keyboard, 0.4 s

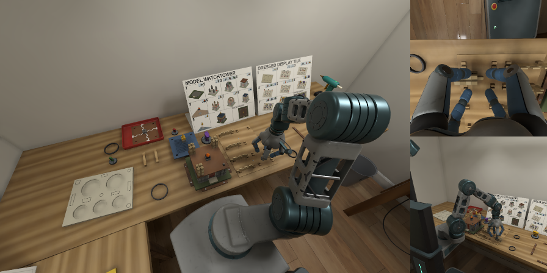R 299 655 451, 0 100 0, -90 0 43, 50, tips 0 -35 157, 34 0 158, 0 34 158, -35 0 158. Base. Camera 706, 0 76 65, 100 0 0

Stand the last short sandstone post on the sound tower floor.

> f21
